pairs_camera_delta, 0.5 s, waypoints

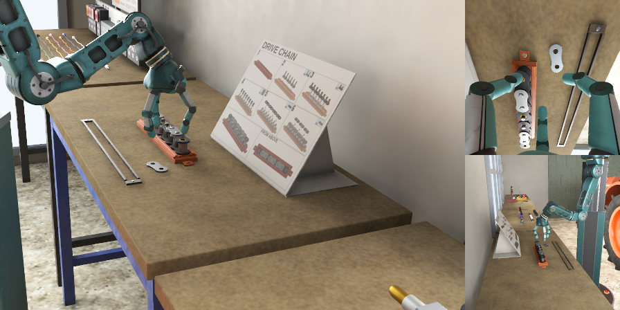R -164 -68 1471, -5 93 35, -100 -6 1, 77, tips 0 -47 153, 41 23 152, -41 24 152. Base. Camera 551, 4 -93 -35

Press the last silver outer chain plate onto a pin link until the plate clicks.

position x=-18 y=+62 z=-30 rotation rx=-0.7 ry=+18.7 rz=+6.5 grip=+1 thumb thumb_x=+0 thumb_y=+0 thumb_z=+0 index index_x=+1 index_y=+0 index_z=+0 middle middle_x=+0 middle_y=+0 middle_z=+0 | base forward=+0 left=+0 turn_left=+0.0
